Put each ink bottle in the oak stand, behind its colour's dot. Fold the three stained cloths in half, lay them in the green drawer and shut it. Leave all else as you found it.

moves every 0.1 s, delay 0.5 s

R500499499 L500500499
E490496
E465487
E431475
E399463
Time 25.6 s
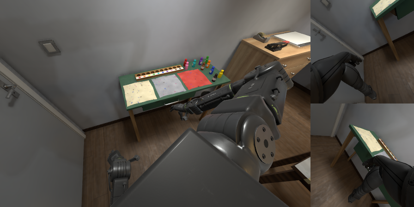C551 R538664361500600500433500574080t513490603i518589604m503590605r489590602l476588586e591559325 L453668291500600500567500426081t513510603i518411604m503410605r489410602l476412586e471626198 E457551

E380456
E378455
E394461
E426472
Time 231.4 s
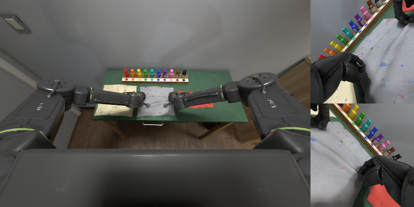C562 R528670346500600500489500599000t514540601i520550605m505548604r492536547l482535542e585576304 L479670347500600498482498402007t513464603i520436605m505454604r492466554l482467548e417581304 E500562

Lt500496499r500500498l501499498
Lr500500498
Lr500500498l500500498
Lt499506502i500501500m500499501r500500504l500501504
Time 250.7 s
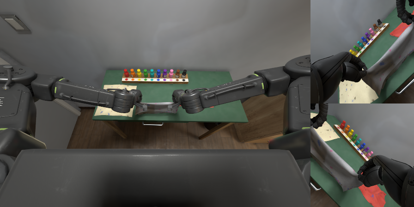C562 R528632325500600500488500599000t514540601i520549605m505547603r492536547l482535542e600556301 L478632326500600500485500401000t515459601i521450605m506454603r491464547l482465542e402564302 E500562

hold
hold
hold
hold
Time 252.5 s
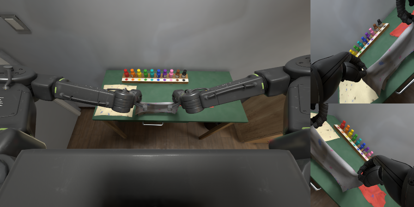C562 R528632325500600500488500599000t514540601i520549605m505547603r492536547l482535542e600556301 L478632326500600500485500401000t515459601i520450605m505454603r491464547l482465542e402564302 E500562

R500516510 L499515509
R500516513 L499515513
R501516515e492503505 L500516516
R501516516e492503505 L500517517
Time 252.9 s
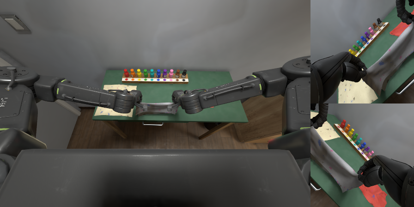C562 R528635326500600500488500599000t514540601i520549605m505547603r492536547l482535542e599559301 L478636327500600500485500401000t515459601i520450605m505454603r491464547l482465542e403566302 E500562

R501516517 L500517517
R500516517 L499516517
R500516517 L500516517
R500516517 L500516517
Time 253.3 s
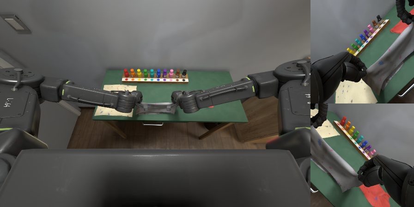C562 R528641330500600500487500599000t514540601i520549605m505547603r492536547l482535542e597561302 L478641331500600500485500401000t515459601i520450605m505454603r491464547l482465542e404568302 E500562

R501517517 L500517516
R501516517 L500516517
R501516516 L500516517
R500516516 L499516517e512505505
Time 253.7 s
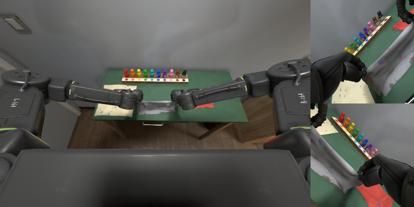C562 R528647336500600500488500599000t514540601i520549605m505547603r492536547l482535542e594563303 L478647337500600500485500401000t515459601i520450605m505454603r491464547l482465542e407570303 E500562

R500516517 L500516516
R500516517 L499516517
R501516517e487507505 L500515517
R500514516 L499514516
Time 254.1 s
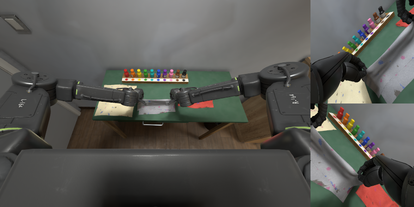C562 R528653343500600500487500599000t514540601i520549605m505547603r492536547l482535542e592567304 L478654343500600500485500401000t515459601i520450605m505454603r491464547l482465542e410573304 E500562

R501512514 L500512514
R500510513 L500510513
R501508513 L500508513
R500508513 L500508513
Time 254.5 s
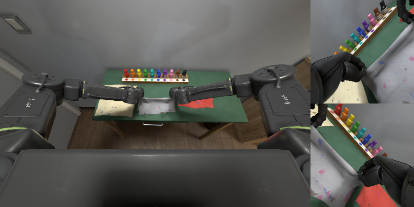C562 R528660349500600500487500599000t514540601i520549605m505547603r492536547l482535542e588570305 L478660349500600500485500401000t515459601i520450605m505454603r491464547l482465542e414575305 E500562

R501508513 L500508513
R500508513 L500508513
R500507513 L500508513
R500507512 L499507512
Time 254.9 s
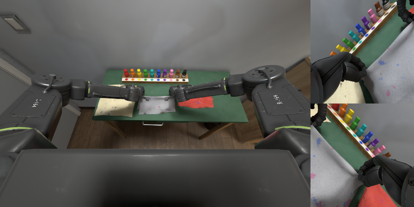C562 R529664354500600500488500599000t514540601i520549605m505547603r492536547l482535542e584572306 L478664355500600500485500401000t515459601i520450605m505454603r491464547l482465542e418577306 E500562

R500506510 L500506510e512501504
R500503506 L500503506
hold
hold
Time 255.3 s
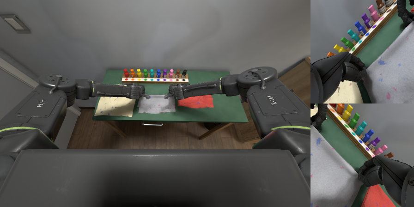C562 R528667359500600500487500599000t514540601i520549605m505547603r492536547l482535542e581574307 L478667360500600500485500401000t515459601i520450605m505454603r491464547l482465542e421579307 E500562

Rt500508497
hold
Ri499493498m500495498
Lt500492496i498508497m500504498r500500501l501501502
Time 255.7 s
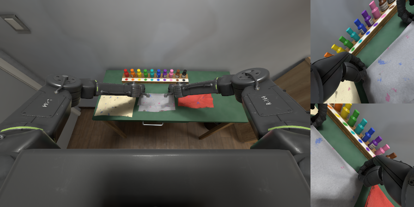C562 R528669363500600500487500599000t514540601i520549605m505547604r492536547l482535542e579575308 L478669363500600500485500401000t515459601i520450605m505455603r491464547l482465542e424579308 E500562

Lt499504501i499503500m500499501r500501503
Rt500504498i499495498m500497498r500500501l500500501 L499499499t498512503i500500501m500496502r501502507l501503505
Rt499494501i500499499m500502500r500499503l501499503 Lt498514503i500499500m501494502r500501504l501502506
R500499499t498487503i500503500m501505501r500497506l501498506 L500498499t497515502i500497500m501492501l500501504
R500498499t498486504i500504501m501506502r500499507l500499504 Lt499507501m500496500r500500502l500500502
Rt499490502 Lt500502500l500500501
Ri500503500m500503500l500500501 Lt500501500i500497500m500498500
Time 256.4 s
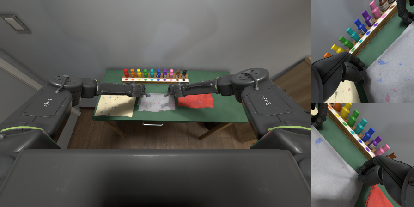C562 R529669363500600500488500599000t514540601i520549605m505547604r492536547l482535542e579575308 L478669363500600500485500401000t515461602i520450605m505454604r491465549l482466544e424579308 E500562

Rt500497500i500502500m500502500r500500502l500500501 L500499499r500500502
Ri500502500l500500501 Lt500501500
R500499499m500501500l500500501 L500498499
Rt500498500i500502500m500502500 Lt500502500i500498500m500498500
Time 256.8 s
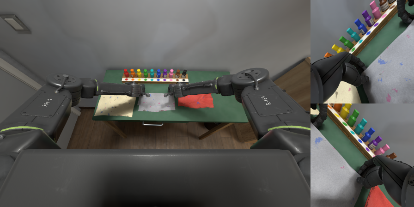C562 R529669363500600500488500599012t512528604i520552605m505552605r492534553l482534547e579575307 L478669363500600500485500401016t512476605i520448605m505447605r492466553l482467549e424579308 E500562

Rt500497500i500503500m500503500 Lt500503500i500497500
R500498499i500502500 Li500498500m500498500
hold
Rt501498500i500502500m500502500l501500501 Lt500502500i500498500m500498500
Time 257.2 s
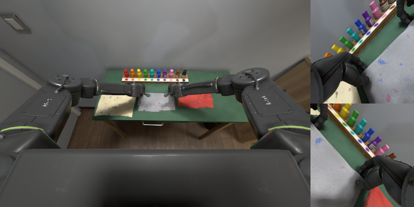C562 R529669363500600500488500599018t512524605i520555605m506554605r492534556l482534549e579575308 L478669363500600500485500401018t512476604i520445605m506445605r492466555l482468550e424579308 E500562

Rm500502500 Lt500502500m500497500
Rt500498500i500502500 L500498499i500498500
Rl500499500
R500498499
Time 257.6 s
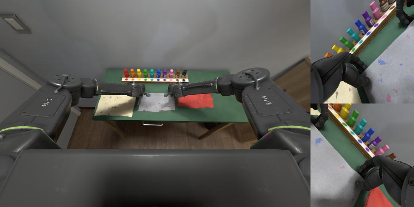C562 R529668363500600500488500599023t512521605i520557605m506557605r492534556l482533549e579574308 L478669363500600500485500401023t512479605i520443605m506443605r492466555l482468550e423579308 E500562

R500493498 L500494498
R499488496e502491503 L500489496
R498487491501500500500e505491501 L499487492502500500500
R498490484503500500500e508495498 L499489487503500500500
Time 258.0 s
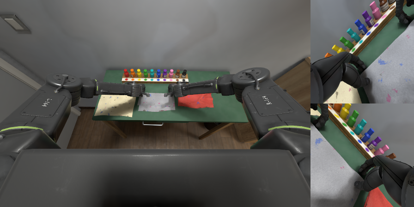C562 R529668363500600500488500599027t513519605i520559605m506559605r492534556l482533550e579574308 L478668363500600500485500401027t512480604i520441605m506440605r492466555l482468550e423579308 E500562

R497494478504500500500 L499493482504500500500
R497498474505500500500 L500497479505500499500
R497500473505500501500 L499499478505500499500
R497500474505500501500 L499501478505500499500
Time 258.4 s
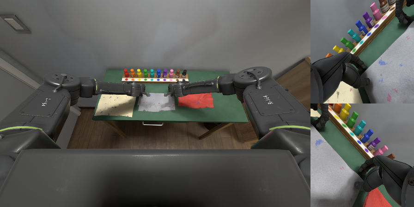C562 R528666362500600500487500599028t512519605i520560605m506559605r492534556l482533550e580572308 L478666363500600500485500401028t512480604i520441605m506440605r492466555l482468550e421577308 E500562

R497501478504500501500 L499502482504500499500
R498503483503500501500 L499504486503500500500
R499505489 L499505491502500500500
R500507493501500500500 L500507494
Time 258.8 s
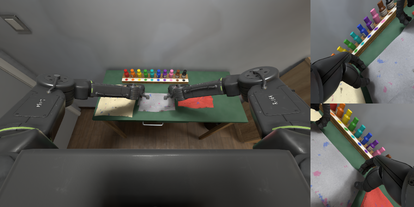C562 R527664355500600505487495599028t512519605i520560605m506559605r492534556l482533550e584574305 L478664357501600505485505401028t512480604i520441605m506440605r492466555l482468550e417579305 E500562

R500507496 L500507497
R499507498 L500507498
R500507499 L500507499
R500507499e495503502 L500507499
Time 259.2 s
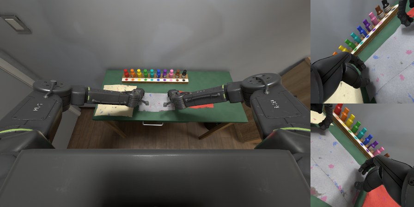C562 R526665349499600510488490599028t512519605i520560605m506559605r492534556l482533550e587577303 L478665352501599510485510402028t512480604i520441605m506440605r492466555l482468550e414581303 E500562

R500505499 Le504501502
L500502499
Lt501501500
hold
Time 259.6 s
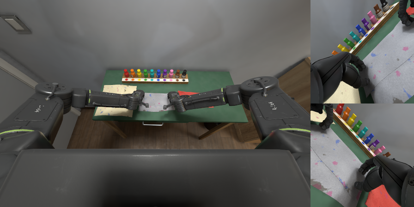C562 R526668347499599510488490599028t512519605i520560605m506559605r492534556l482533550e586579302 L477668351501599510485510402028t512480604i520441605m506440605r492466555l482468550e415583302 E500562

Rt501499500
L500501499
R501501498 L500501497t502502501
R501501497 L501501494
